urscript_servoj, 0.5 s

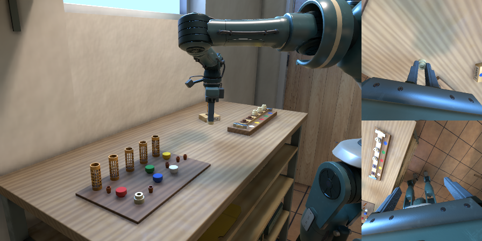R joints 115 35 -86 103 -65 103 -108, 399 -120 377, 0 0 -100, 0 -100 0, 110. L joints 58 92 -77 116 -98 71 -73, 325 436 90, 1 0 -100, 99 -15 1, 17. Torso joints 479. Base. Camera -690 648 392, 95 -9 -29, -10 -100 0
servoj([2.0151, 0.6102, -1.5005, 1.7936, -1.1355, 1.7953, -1.8930]) # right
rq_move(0) # right
servoj([1.0072, 1.6139, -1.3515, 2.0314, -1.7101, 1.2441, -1.2799]) # left
rq_move(215) # left
set_torso([0.479])
set_base([0.000, 0.000, 0.0000])

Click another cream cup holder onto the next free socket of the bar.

servoj([1.1538, 1.2281, -1.3692, 1.9243, -1.7744, 1.4309, -1.0401]) # left
rq_move(220) # left
set_base([0.000, 0.000, 0.0001])
